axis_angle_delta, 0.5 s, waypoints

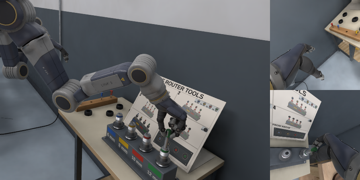R 437 -567 189, 0 0 -100, 87 -49 0, 10, tips 16 34 124, 24 60 125, 6 59 126, -10 43 56, -22 42 51. L 383 339 219, 0 0 -100, -98 19 0, 96, tips 15 12 123, 21 -106 124, 4 -106 125, -13 -107 122, -28 -104 102. Base. Camera -28 -929 529, 61 72 -34, 78 -61 11

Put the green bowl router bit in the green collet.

right position: -0.1 0.1 -2.5; gripper: 0.0; thumb: 0.2 1.6 -0.6; index: -0.2 -0.8 -0.3; middle: -0.1 -0.8 -0.4; ring: 0.0 0.0 0.0; little: 0.0 0.0 0.0
left rotation: -0.99 0.10 0.02 0.1
base: 0.0 0.0 0.0
